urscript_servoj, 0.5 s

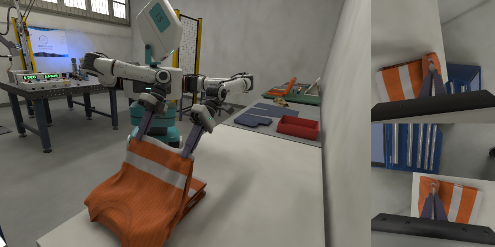R joints 111 -1 -101 86 -95 98 32, 501 -7 1031, 42 -33 -85, -66 53 -53, 7. L joints 104 49 -103 92 96 -46 -85, 634 167 1030, 53 -42 -74, 58 -46 67, 8. Torso joints 358. Base. Camera 1206 120 1349, -94 6 -34, 5 100 5
servoj([1.9376, -0.0175, -1.7587, 1.5014, -1.6599, 1.7109, 0.5582]) # right
rq_move(241) # right
servoj([1.8162, 0.8541, -1.7915, 1.6132, 1.6682, -0.7954, -1.4791]) # left
rq_move(240) # left
set_torso([0.358])
set_base([0.000, 0.000, 0.0000])

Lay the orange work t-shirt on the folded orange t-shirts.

servoj([1.8836, -0.0665, -1.7717, 1.5340, -1.6643, 1.6892, 0.6605]) # right
rq_move(246) # right
servoj([1.8008, 0.9312, -1.8443, 1.7078, 1.6191, -0.7746, -1.4571]) # left
rq_move(242) # left
set_base([0.000, 0.000, 0.0002])
